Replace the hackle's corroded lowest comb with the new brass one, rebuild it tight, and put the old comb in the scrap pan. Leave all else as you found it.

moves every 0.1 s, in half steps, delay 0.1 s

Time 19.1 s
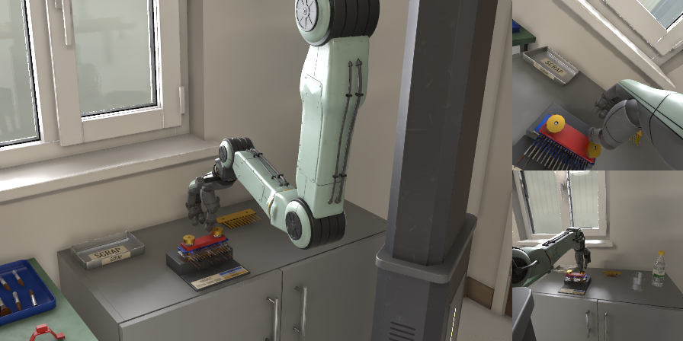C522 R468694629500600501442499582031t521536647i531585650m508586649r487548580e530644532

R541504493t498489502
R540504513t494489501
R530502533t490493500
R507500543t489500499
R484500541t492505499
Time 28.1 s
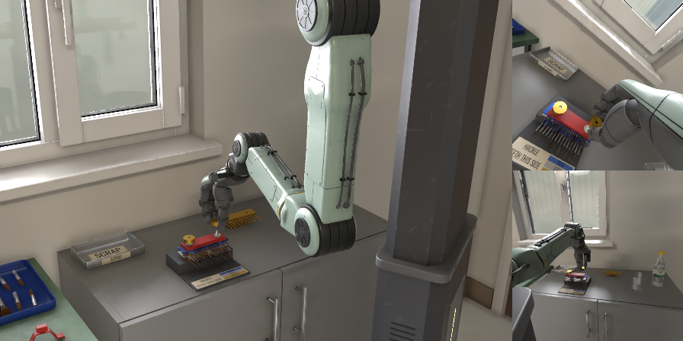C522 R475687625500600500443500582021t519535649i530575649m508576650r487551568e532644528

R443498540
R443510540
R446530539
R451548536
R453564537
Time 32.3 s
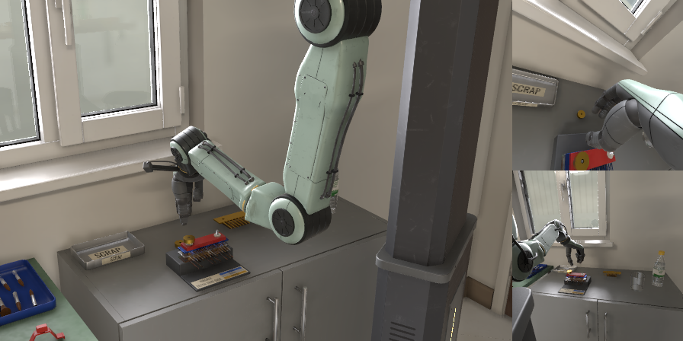C522 R455685625500600500499500600040t519526649i531585650m508586650r487548579e521643537

R509502469500534500500
R509500467500534500500
R513504460498534499500
R512510458499530498500
R510518465499518498500
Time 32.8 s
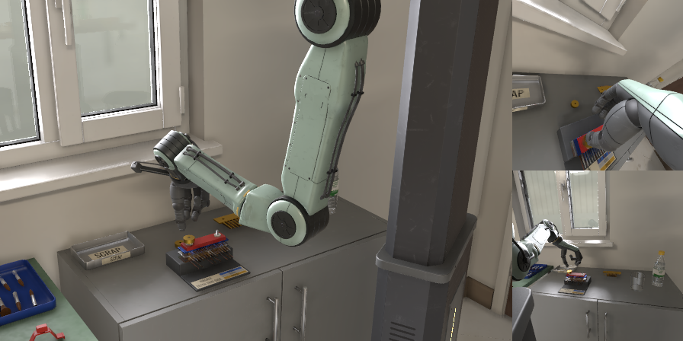C522 R458686616499600501532500595040t519526649i531585650m508586650r487548579e521643535

R506520479498508499500
R503514490
hold
hold
hold
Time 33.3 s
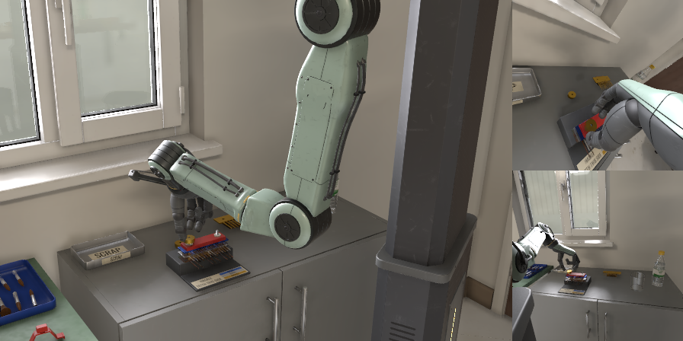C522 R459689612500600500538500592040t519526649i531585650m508586650r487548579e522643534

R501512498
R501522498
R501526498
R500522500
R500512500
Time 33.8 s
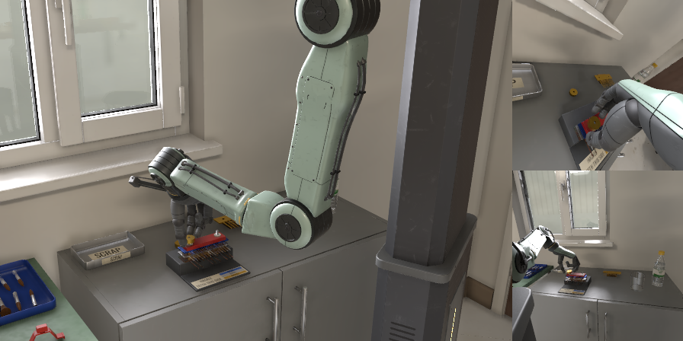C522 R459694611500600500538500592040t519526649i531585650m508586650r487548579e522643533

R500502500
hold
Rt500505500i500497500m500496500
Rt500508500i500494500m500492500
Rt500511500i500491500m500490500
Rt500507500i500490500m500494500
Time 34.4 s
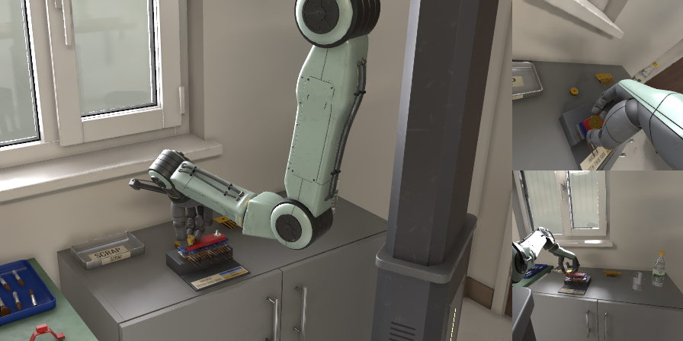C522 R459695611500600500538500592026t519534649i531579650m508579650r487548579e523644533

Rt500505500i500495500
Rt501505498i499499499m500496498
Rt502514496i499496498m499492497r500500497
Rt502519494i498492497m499490496r500500496
R500500500500484500500i499492498
R500500500500458500500i499492498r500500497
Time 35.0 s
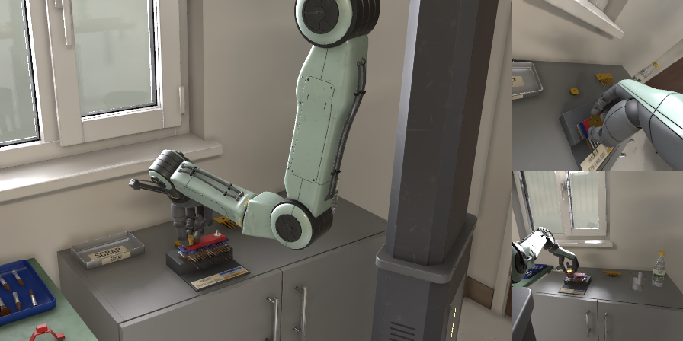C522 R459695611500600500536500593020t519537648i531576649m508577650r487549576e524644533

R502498501500442500500r500500497
R502498501500436500500t501519494m500490496r500500497
R500500500501438502500t501521493i498490497m500489496r500501497
R500500500501440502500t500523492i498489496m500488495r500501497
R500498500500444500500t501524492i498488497r500501497
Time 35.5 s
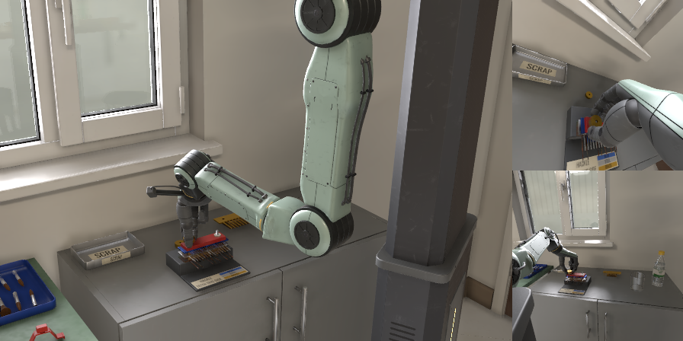C522 R459695611500600500482500598020t520537648i531576650m508576650r487549572e534644525

R500498500500446500500r500501497
R500498500501448502500t501522493i498490497m500489496
R499498502501464502500t501510497i499496498m500495498r499500500
R497500503500486500500t501500500i500501500m499500500r500499502
R494500507m500501500
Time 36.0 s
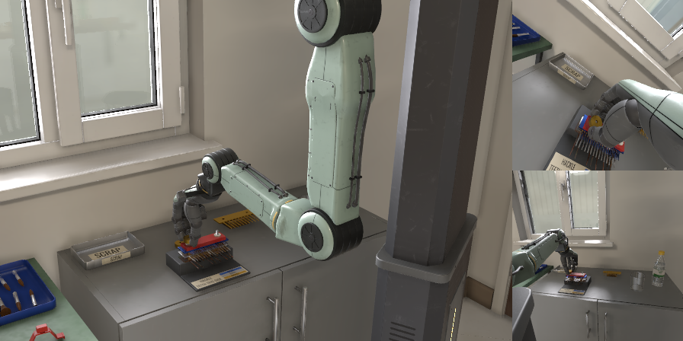C522 R459695611500600500443500582021t520536649i531576649m508576650r486550569e535644523

R494498507t500501500i500501500
R496500507t500502499i500502500m500502500
R495500509t501502499i500503500m500503500
R495500509t501499499i500506500m500506500r500500501
R495500509t501497499i500508500m500507500r500499505
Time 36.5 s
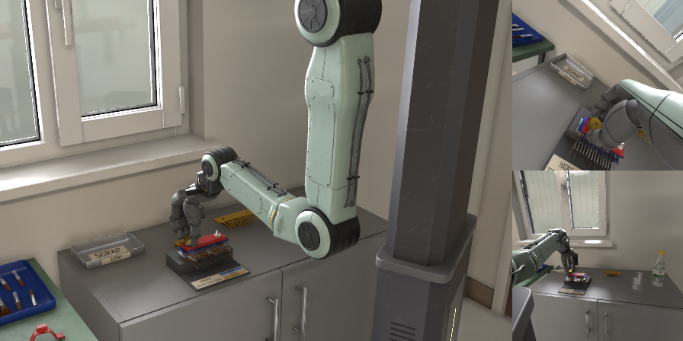C522 R458694613500600500442500582031t519529649i531579650m508579650r487549570e534644525

R501500519i500505500r500499507
R509502534r500499506
R503500540t499504499r500500504
R487500540t498507499
R470500527t500510499m501500500r500500502
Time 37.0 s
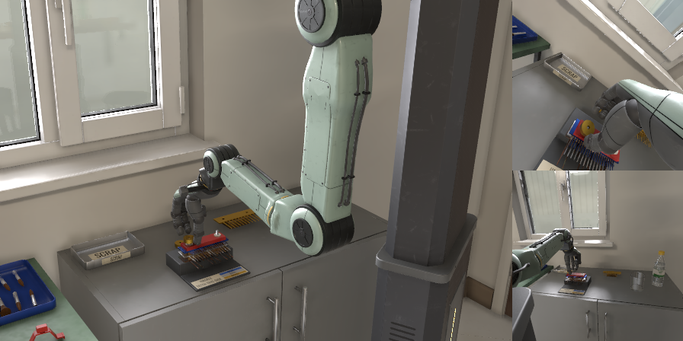C522 R459695620500600500442500582047t518519649i531585650m508585650r487548578e530644530

R458500509t503510499i500501500r500500501
R460500487t507509499
R472502465t509504500
R493502457t508499501
R514502456t506495502
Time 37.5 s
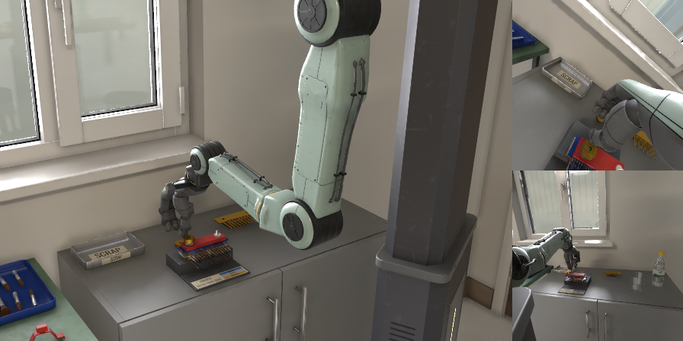C522 R450694619500600500442500582031t520535646i531586650m509585650r487548580e529644531

R533504472t502492502
R542504491t499490502
R540504511t495490501
R531504531t491493501
R511502542t489499500
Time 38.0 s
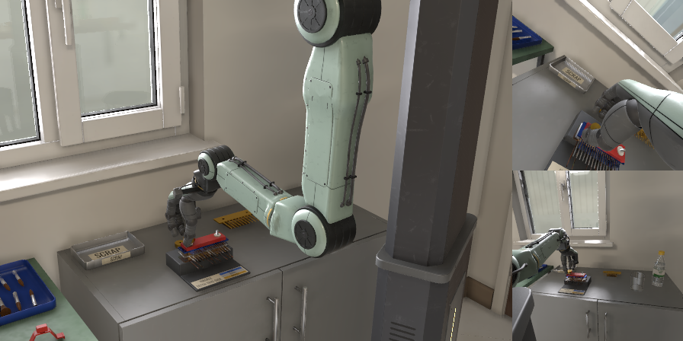C522 R458694615500600500442500582045t527521649i531586650m509585650r487548580e533644527

R488500542t491505499
R470500527t495509499
R459500507t500510499
R463500486t505510500
R472500467t510507500
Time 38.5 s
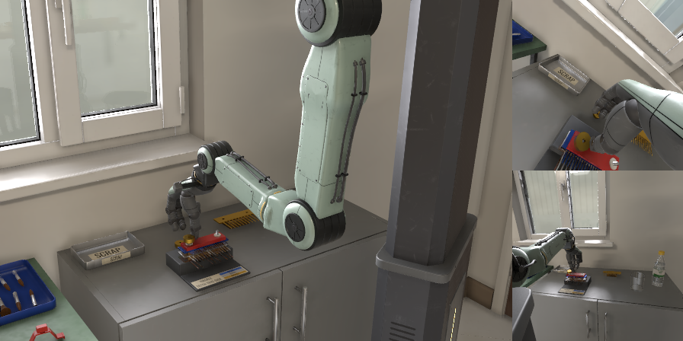C522 R453694622500600500442500582040t509526648i531586650m509585650r487548580e528644533

R491504456t511501501
R513506454t509494502
R533506470t506490502
R544504489t501488502
R537504500t497488502
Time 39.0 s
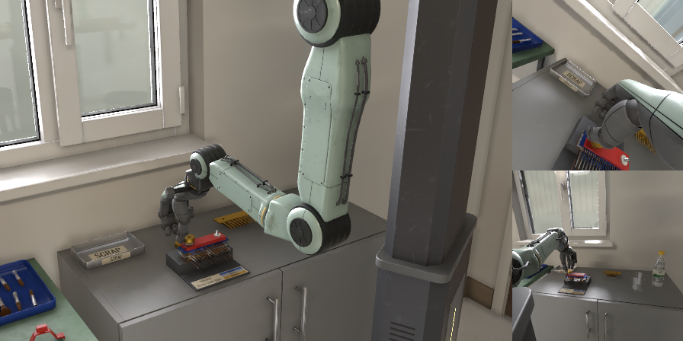C522 R454694614500600500442499582034t528533648i531586650m509585650r487548580e533644527

Rt492492501
Rt491497500
Rt493500500
Rt496501500
R508500510t498503499
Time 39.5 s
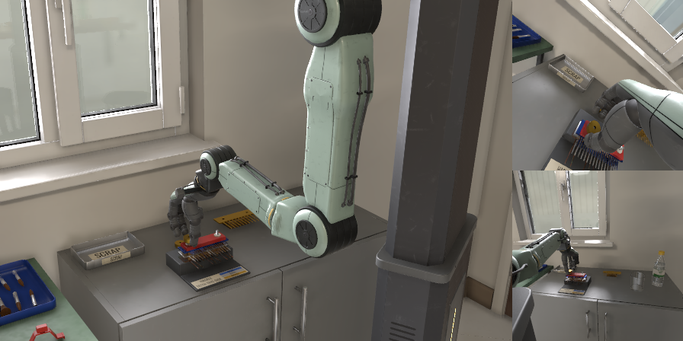C522 R457694614500600500443500582045t519522649i531586650m509585650r487548580e533644526

R515500529t499504499
R504500538
R486500537t501505499
R468500524t502506500
R459498507t504507500
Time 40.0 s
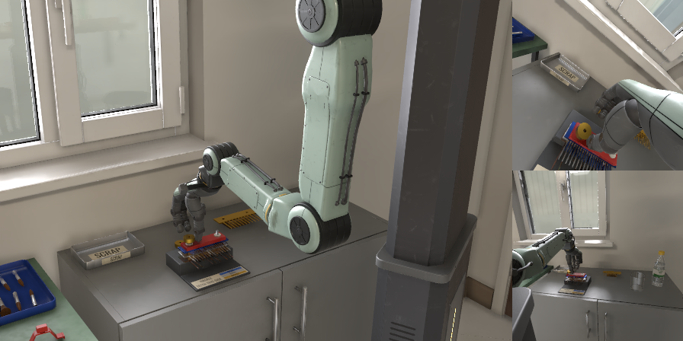C522 R458694622500600500443500582044t515523648i531586650m509585650r487548580e529644532

R461498485t506506500
R470500465t509503500
R492502454t509498501
R514504456t507493502
R533504472t503491502
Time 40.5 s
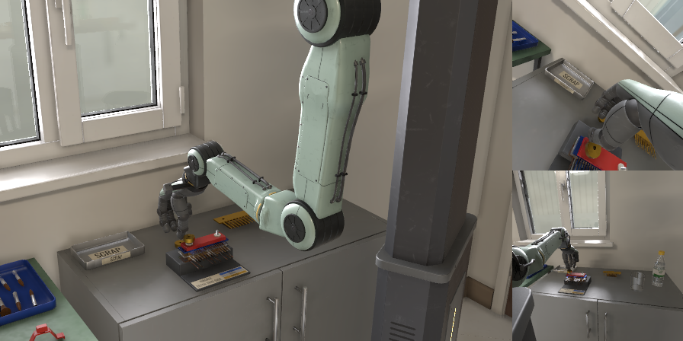C522 R451694616500600500442500582031t523536647i531586650m509585650r487548580e530644529

R542504489t498489502
R540502511t495490501
R529500531t491494500
R508500539t491500499
R487500540t492505499
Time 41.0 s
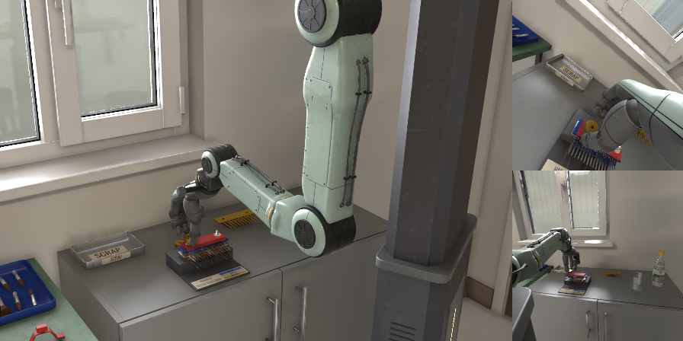C522 R459694617500600500443500582049t522518649i531586650m509585650r487548580e531644528

R470498527t496508499
R459498507t500510499
R461500485t505510500
R470500467t510508500
R489502456t512501501
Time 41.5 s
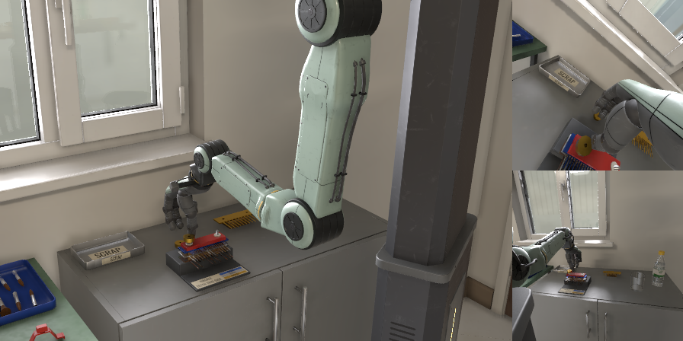C522 R453694622500600500442500582037t509529647i531586650m509585650r487548580e528644533

R511504453t511494502
R532504467t506489503
R544504489t501487503
R540504511t497488502
R529502531t492492501
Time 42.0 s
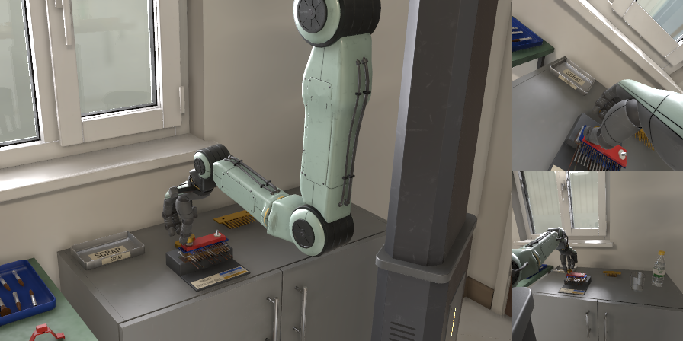C522 R457694614500600500443500582040t529526649i531586650m509585650r487548580e533644526

R510500540t491498500
R487500540t491504499
R469498529t494508499
R459498507t500509499
R461500483t504508499
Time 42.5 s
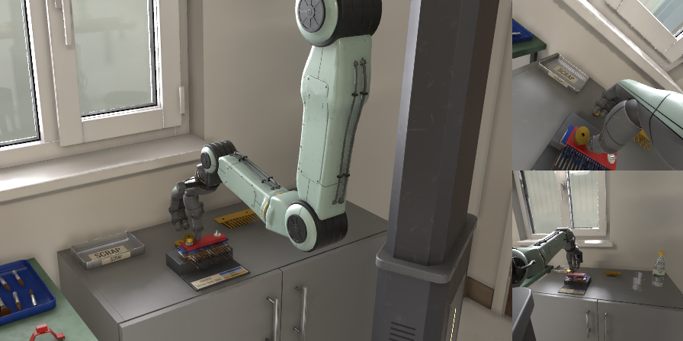C522 R456694622500600500443500582047t514520649i531586650m509585650r487548580e529644532

R472500465t508505500
R493500457t508498501
R514502456t506493502
R533504472t502490502
R544504491t498490501
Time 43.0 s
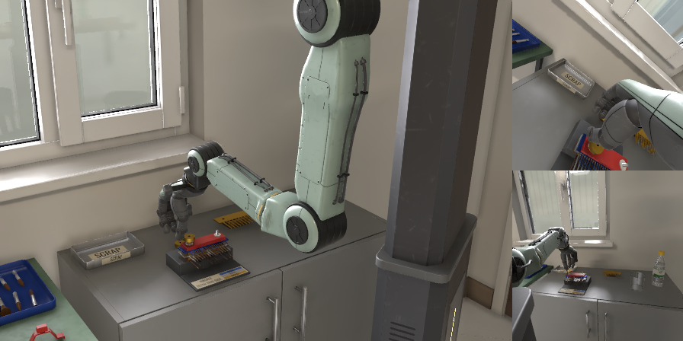C522 R452693614500600500443500582035t524531648i531586650m509585650r487548580e531644528

R539502494t495493500
R527500487t494498500
R513502485t497501500
R505500491t499503500
hold
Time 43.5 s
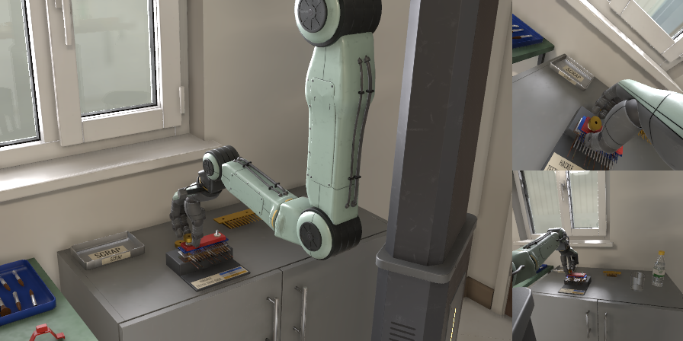C522 R459694611500600500443500582043t520524649i531586650m509585650r487548580e535644523

hold
R499500502
R499500504t500502500i500499500m500498500
Rt500506500i500496500m500494500
Rt500509500i500492500m500491500
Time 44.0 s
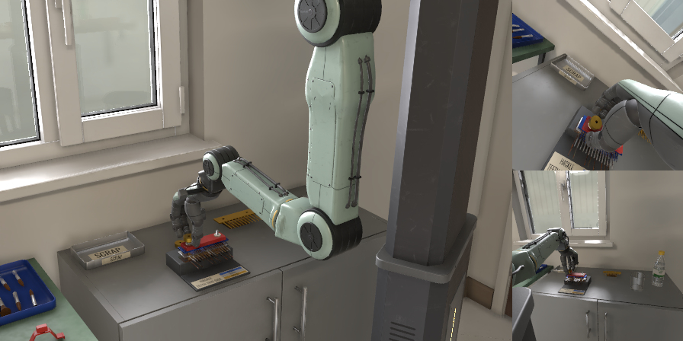C522 R459693612500600500443500582039t520527649i531585650m509584650r487548580e535644524

Rt500510500i500490500
Rt500504500i500491500m500495500
Rt499499500i500496500m500499500
Rt500503499i499500500m500498499
Rt500509498i499499499m499496498r500501498
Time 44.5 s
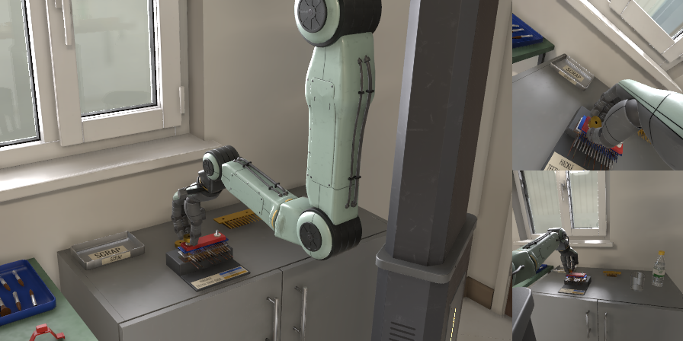C522 R459693612500600500443500582024t520533649i531576650m509577650r487548580e535644524

Rt501511497i499498499r500500496
Ri500497499
Ri500495499m500495499r500500497
Rt500508498m500494498r500500497
Rr500500497
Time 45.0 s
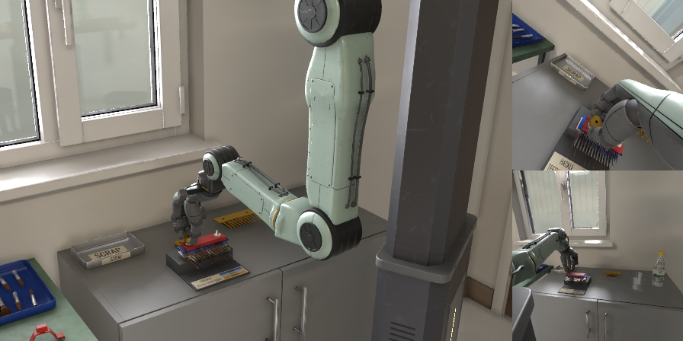C522 R459694612500600500443500582021t520536648i531576650m508576650r487549575e535644524

Rt500509498r500500497
Rr500501497
Rr500501497
R500498500t501510497i499495498r500501497
R500494500
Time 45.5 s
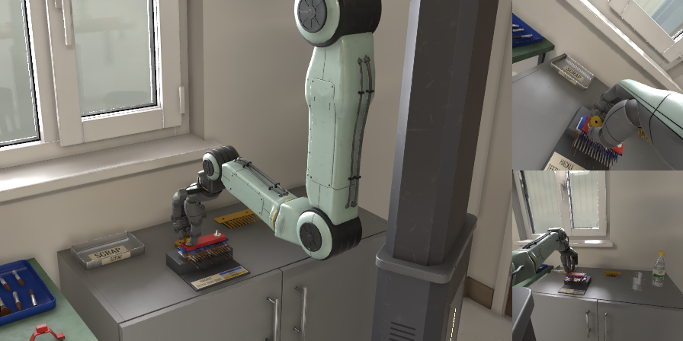C522 R459694612500600500443500582021t520536648i531576650m508575650r487549570e535644524

R500488500r500501498
R500484500
R500484500t500511498i499494499r500502499
R500490500m500494498
R500496500
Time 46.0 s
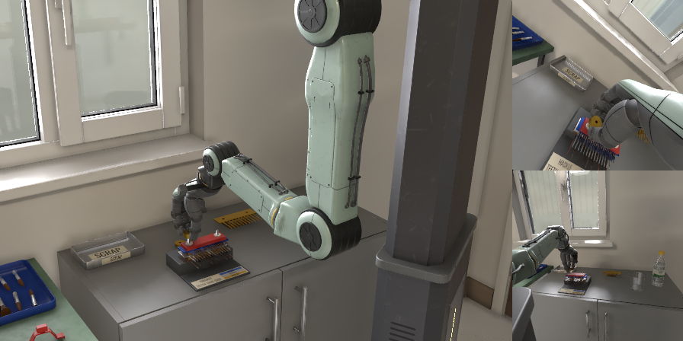C522 R459690612500600500443500582020t520536648i531576650m508575650r487551567e535644524

Rt501512497
hold
hold
R496488505
R490478514
R476480533
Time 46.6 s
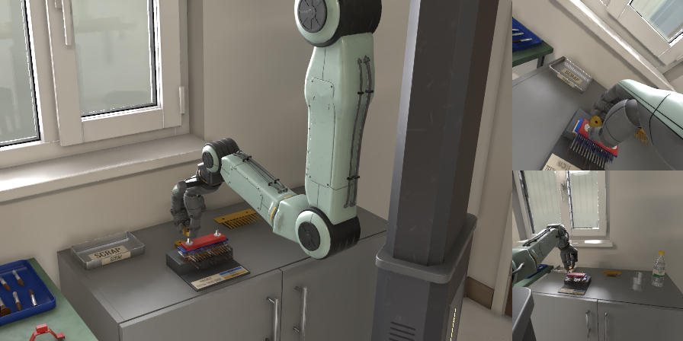C522 R459688612500600500443500582020t519536649i531576650m508575650r487552567e534644524

R463486550
R458496555
R460508553
R466528547
R470546540
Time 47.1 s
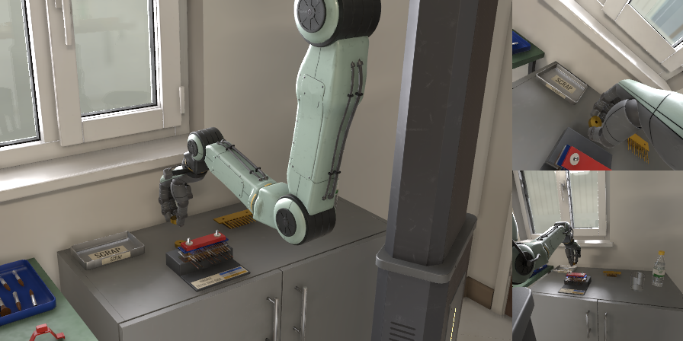C522 R448689627500600500443501582020t519536649i531576650m508575650r487552567e523643539

R470564541
R467576545
R474576534
R483566522
R493552509
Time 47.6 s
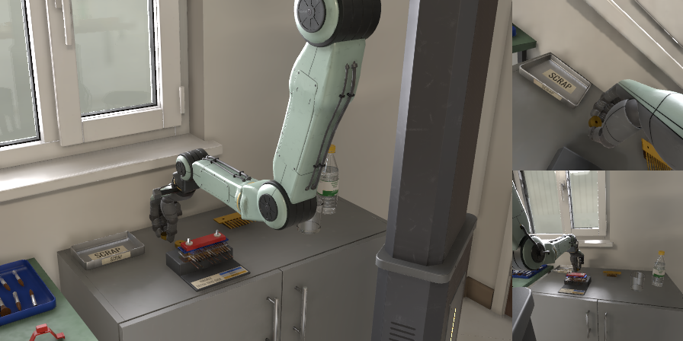C522 R441708637501600499443501582020t519536649i531576650m508575650r487552567e515640549

R498536499
R501526498
R500516500t501509498i499495499m500496499
R500508500t500503499i500498499m500499499
Rt500499500i500501500m500500499
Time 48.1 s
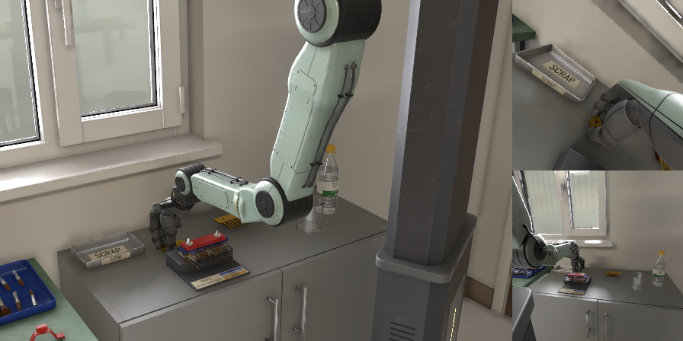C522 R440715637500600500443500582021t519536649i531576650m508576650r487552567e514640550

Rm500501500
Rt500499500i500501500
Ri500501500m500501500
Rt500497500i500503500m500503500
Rt500494500i500507500m500508500r500498503
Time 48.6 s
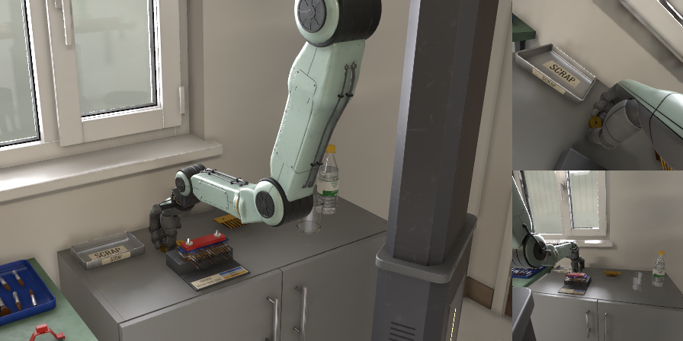C522 R441715637500600500443500582026t519533649i531578650m508578650r487552567e514640549

Rt500493500i500508500m500508500r500499506
Rr500499506
Ri499502500r500499507
Rr500499506
Rr500498505
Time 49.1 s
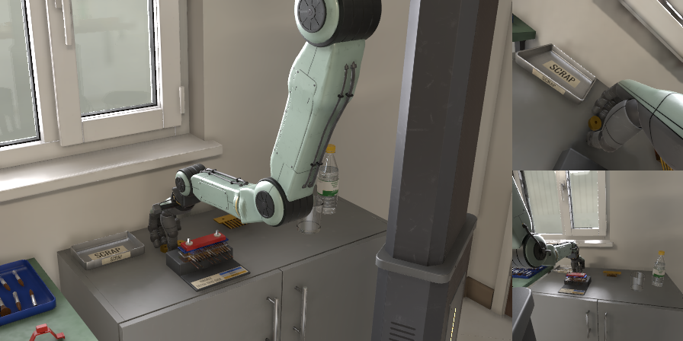C522 R441715637500600500443500582040t519527649i531586650m508586650r487549577e514640549

hold
hold
R500474500
R500448500
R500438500
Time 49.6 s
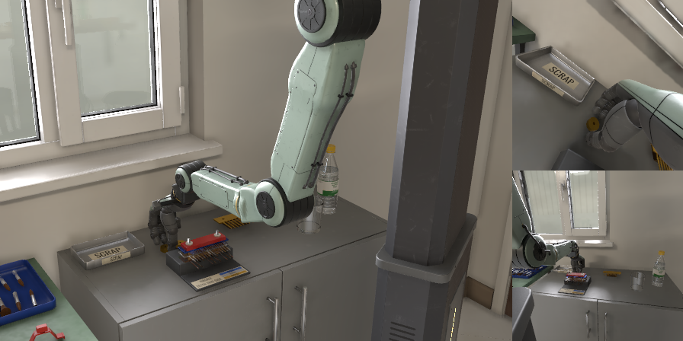C522 R440709637500600500443500582040t519527649i530586650m508586650r487548579e515640549

R501444498
R500466500
hold
hold
R500500500
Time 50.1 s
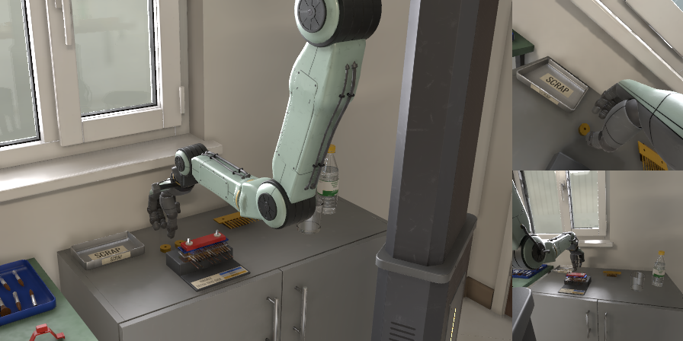C522 R441701637500600500443500582040t519527649i530586650m508586650r487548579e515640548

hold
Rt500496501i499506502m500495497
Rt500484502i497519502m499480484
Rt500471501i493530500m499469463
Rt501467498i492531497m500474454
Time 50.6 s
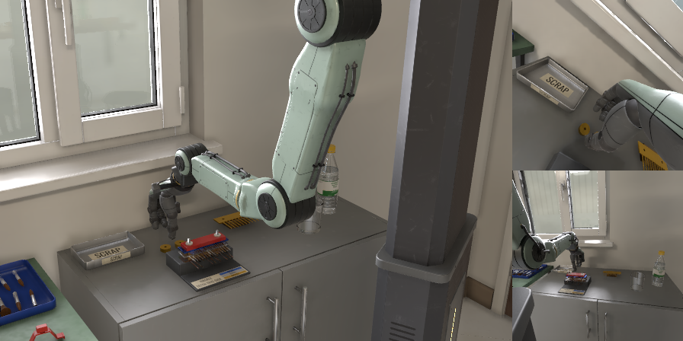C522 R441701637500600500443500582055t519511651i527605652m507564631r487548579e515640548

Rt501476497i493520496m501488464
Rm501498478
Ri498502499
Rm500500495
Rm500500498
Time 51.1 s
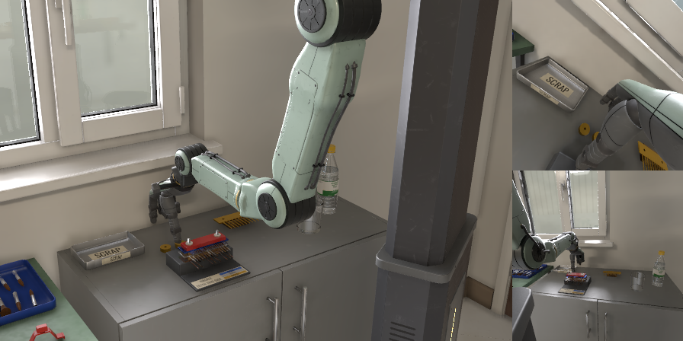C522 R441701637500600500443500582083t520487647i520625648m508553590r487548579e515640548

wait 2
R501486498t500506501i500493501
R504472495t500510501i500489501
R508456488t500512501i500488501
R513444483t499511500i499490500
R518448478t499510500i499490500
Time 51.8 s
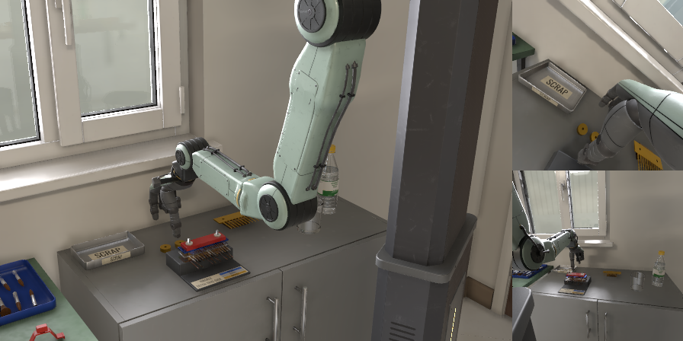C522 R442694635500600500443500582065t520499649i520612650m508553590r487548579e517641546

R523464471t500510500i500490498
R531482457t500510497i500489493
R540496445t500511489i501490487
R545504442t501511484i502491484
R545512444t502508484i503491489
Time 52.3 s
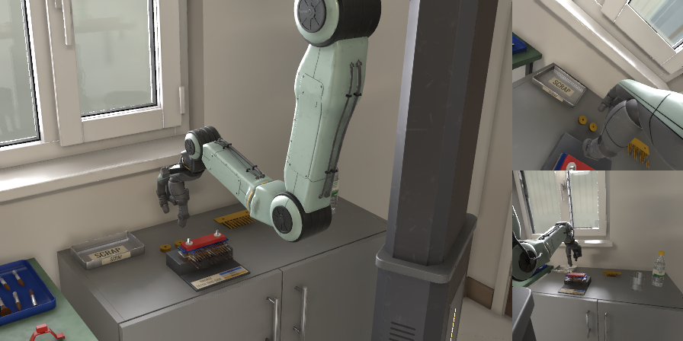C522 R450687624500600501443499582038t520517642i520594639m508553590r487548579e527644534

R540526447t502507490i502491494
R533538455t501508496i501490499
R523536471t500510499i501491500
R513528485i501495500
R504516493i501494500
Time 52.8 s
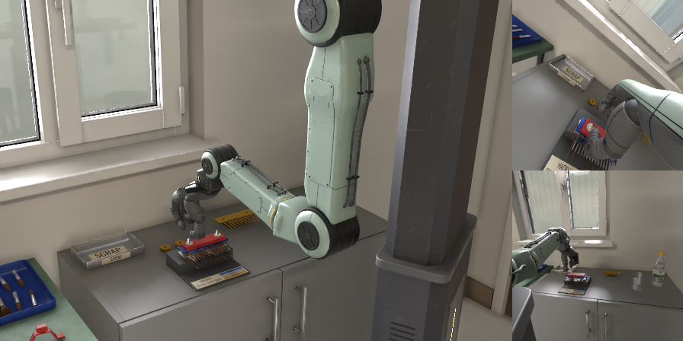C522 R459695612500600500443500582017t522530629i523579631m508553590r487548579e535644524

Rt501505500
Rt501503500i500499500
Rt500500499i500497499m500500499r500500499
Ri500499500m501500500r500501500
Rt500502500m501500500
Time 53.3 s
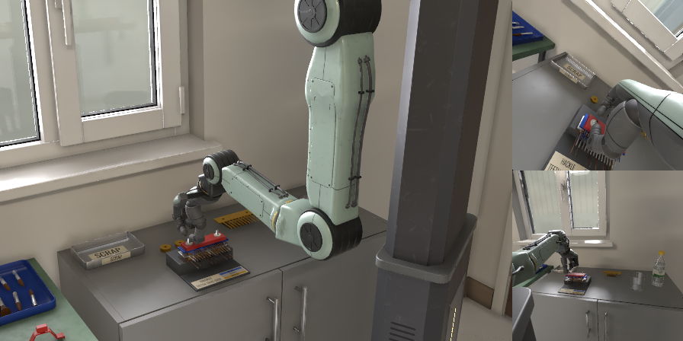C522 R460696612500600500443500582010t522534628i524574631m508553589r487548579e535644523

Rt500504500m500500501r500500501
Rt500501500i500499499m499500500
Rt500501499i500496499m499500499r500500499
Rt500499500i500499500m499500500r499500500
Rt500501500m500500501r499500500
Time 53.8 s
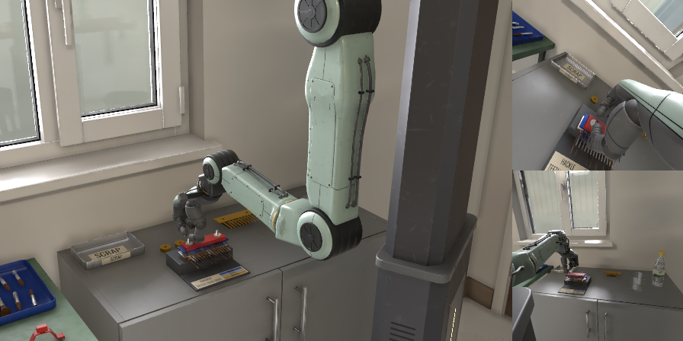C522 R459696612500600500443500582007t522537628i524573631m507552589r486548579e535644523

Rt500502500i500502500m500500501r500500501
Rt500502500
hold
R500506500
R499510502
R499514502
R500516500
